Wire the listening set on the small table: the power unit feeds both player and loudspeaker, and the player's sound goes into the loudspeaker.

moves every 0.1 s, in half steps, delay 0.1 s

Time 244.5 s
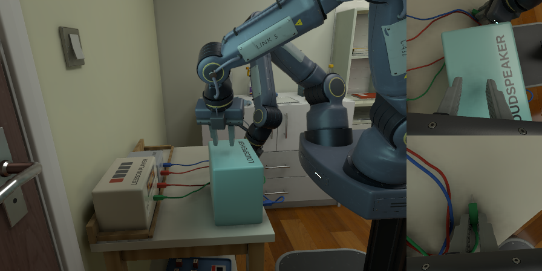C518 R524608463460588526553500585011e548489491 L512564415509591541598500479032e573475368

R523452483501484502500 L503522501
R539460469502472504500 L502516499
R553468453500460500500 L502514499
R559480446499458494500 L503514501
R559488437501460482500 L503520501
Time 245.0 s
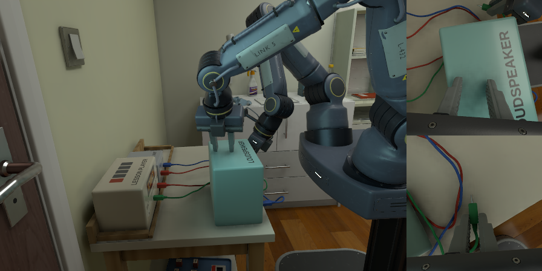C518 R533597456454587517534500594011e555482491 L512568415509591542598500479032e571477367

R556492430501462473500 L503526501
R544492424500470476500 L503528501
R532494421499476483500
R521494417499482494500
R514494416500484504500
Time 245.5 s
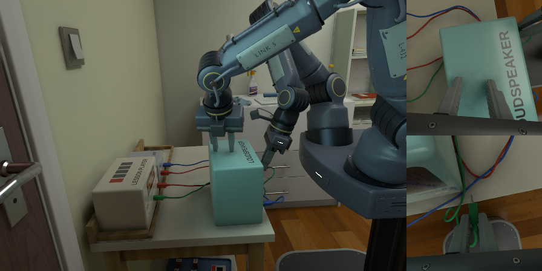C518 R545596437467594506505496600011e554484485 L512568415509590542598500479032e571477367

R508494417498488514500e502514433
R504496419493490519500
R500496429493492519500
R500496443495494518500
R499496470496498511500
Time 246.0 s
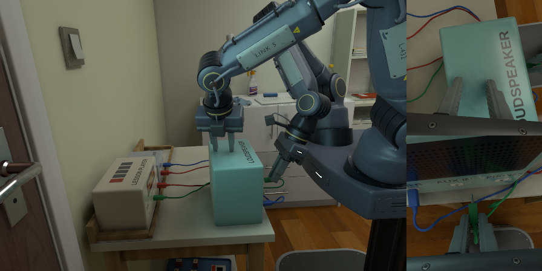C518 R546595417455589499496499600011e556487468 L512568415509590542598500479032e571477367

hold
hold
hold
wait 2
R499500503
hold
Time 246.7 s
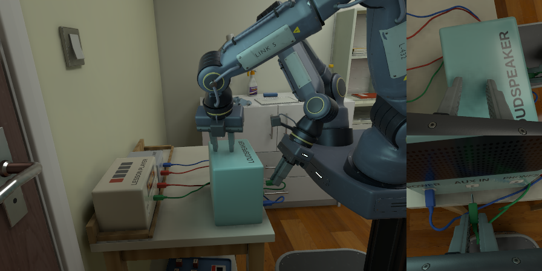C518 R546594414452588498496500600011e556487467 L512568415509590542598500479032e571477367

hold
hold
R495516503
R489532501498500501500
R480528500
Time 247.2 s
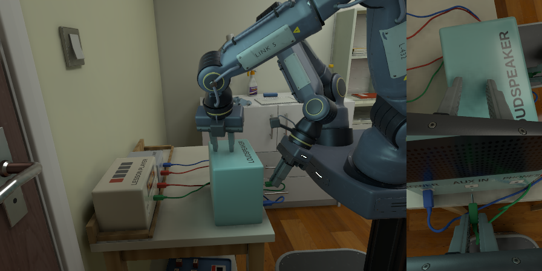C518 R545598414452588498496500600011e555489465 L512568415509590542598500479032e571477367

R476512500 L504528500
R471500500
R475500498
R483498501 L507528501
hold
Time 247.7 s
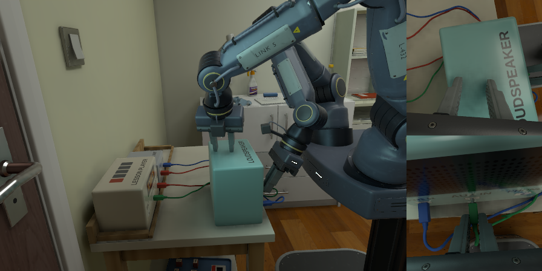C518 R540599414452588497496501600011e553490466 L512568415509590542598500479032e571477367

hold
hold
R487500501 L507530501
R480500500 L509532500
R473500499 L509534500
R471500500499502503500
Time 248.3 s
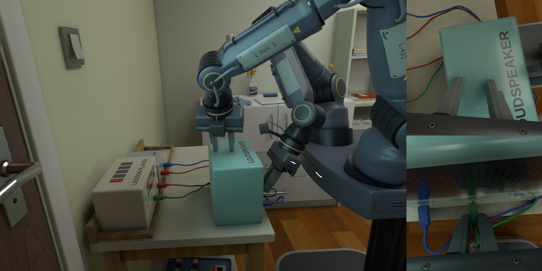C518 R538599414452588497495501600011e552491467 L512568415509590542598500479031e571477367

R474500501 L509536500
hold
hold
R480500500 L507536501
R487500501 L505536502
R496500502 L504536500
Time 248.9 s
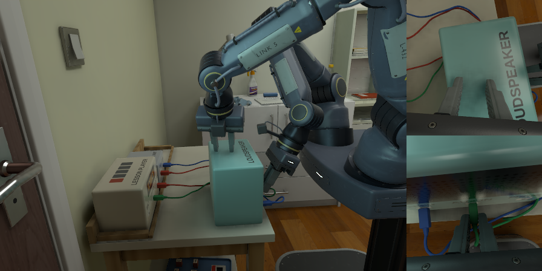C518 R538599414453588497496501600011e552491467 L512568415509590542598500479031e571477367

R503500501 L503536501
R503500503
hold
hold
R503500501502500499519
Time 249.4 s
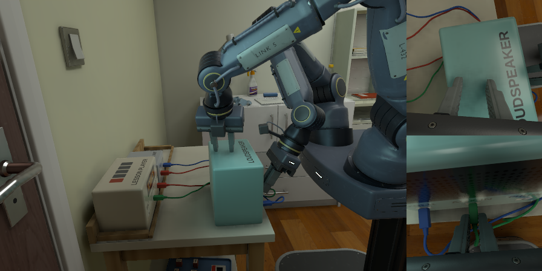C518 R538599414451587497496501600011e553490467 L512568415509590542598500479031e571477367

hold
hold
hold
hold
hold
R502486504 L503524501
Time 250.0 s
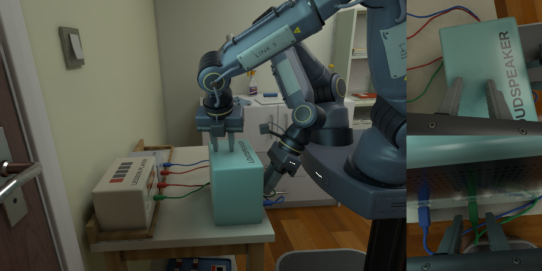C518 R539599414451587498496500600030e553490466 L512568415509590542598500479031e571477367

R504462505 L504502500
R512434512 L516472497
R525412526 L535436495
R535398537e542440576 L555416494
R537400542e546446580 L566424491
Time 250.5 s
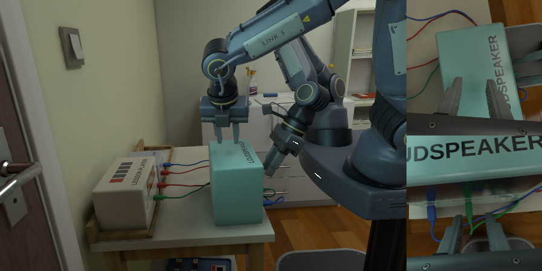C518 R543582418451587497496501600030e560479478 L518558414509591541598500479032e581472367

R532412540e545454574 L566440489
R527434534 L556458492
R516460521 L535478495
R507484510 L515492500
hold
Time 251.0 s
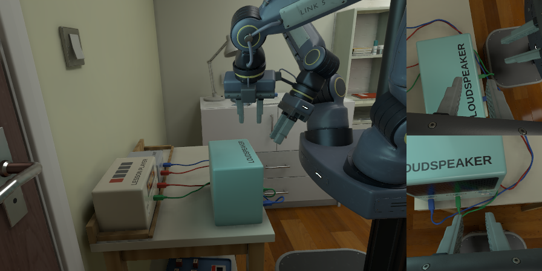C518 R548567425451587498496501600030e569472491 L529548412509591541598500479032e594468365

hold
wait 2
R503500501
R504500500
hold
hold
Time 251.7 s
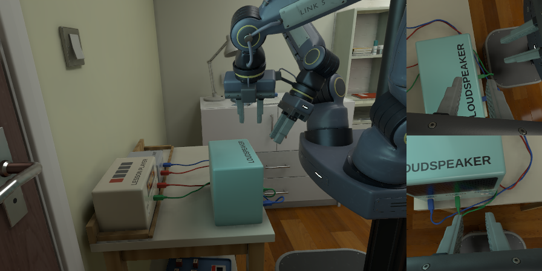C518 R549567425452587498496500600030e569472491 L529548412509591541598499479032e594468365

hold
hold
hold
hold
hold
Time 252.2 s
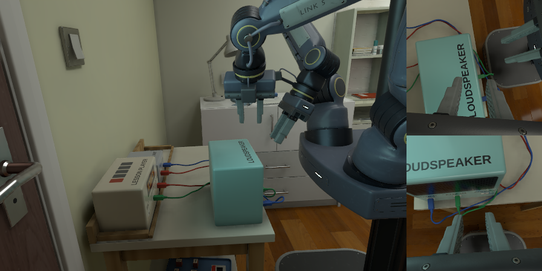C518 R549567425452587498496500600030e569472491 L529548412509591541598499479032e594468365

hold
hold
hold
hold
hold
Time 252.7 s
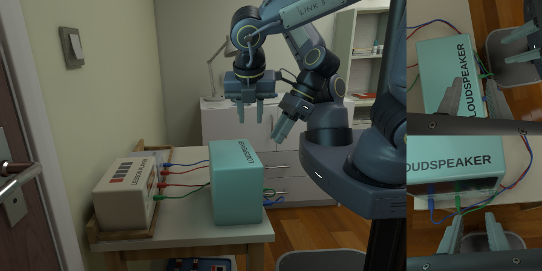C518 R549567425452587498496500600030e569472491 L529548412509591541598499479032e594468365

done
